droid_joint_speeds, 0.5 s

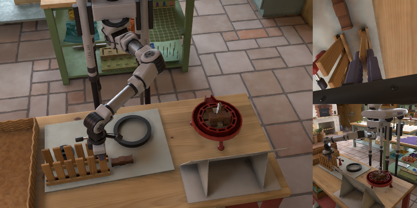R joints -27 106 103 83 72 80 -144, 809 -131 154, 0 1 -100, 100 3 0, 9. Torso joints 676. Base. Camera 1698 -50 1439, -66 11 -74, 16 99 0

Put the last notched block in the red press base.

[0.01, -0.03, 0.02, 0.00, 0.02, -0.03, 0.00, 1.00, 0.000, 0.000, 0.000, 0.000]
